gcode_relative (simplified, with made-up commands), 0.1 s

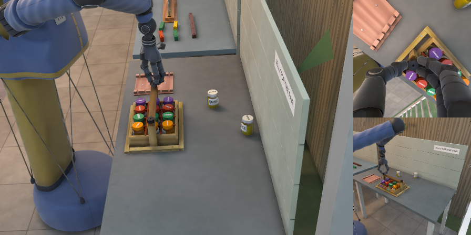R 579 -86 161, -1 0 -100, 82 -57 -1, 21, tips 0 -22 177, 15 21 178, -15 22 178. Base. Camera 1214 -1734 1185, -25 78 -58, 96 27 -6

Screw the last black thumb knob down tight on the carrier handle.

G91 G1 X0.2 Y0.4 Z0.3 A0.0 B0.0 C-10.1 S5.3
M100 (middle) 0.0 -1.0 0.0
